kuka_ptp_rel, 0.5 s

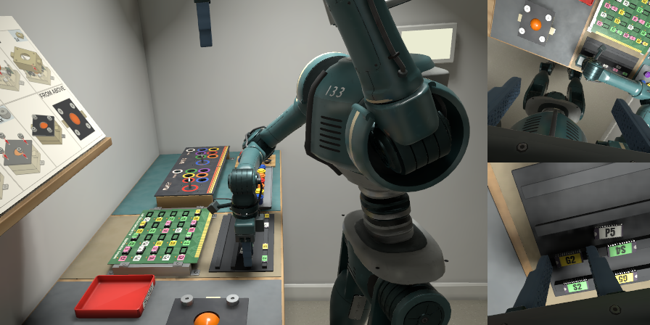R joints 42 36 -78 121 -132 94 -92, 298 -105 888, 0 0 -100, -14 -99 0, 43. L joints 157 4 -117 68 -23 103 -125, 353 0 1438, 0 0 -100, 0 -100 0, 110. Torso joints 506. Base. Camera 339 830 1482, -5 -94 -34, -100 7 -7

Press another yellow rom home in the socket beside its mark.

R: PTP_REL {A1 -0.02, A2 -0.02, A3 0.00, A4 -0.03, A5 -0.03, A6 -0.01, A7 0.23}
R: GRIP(14.6)
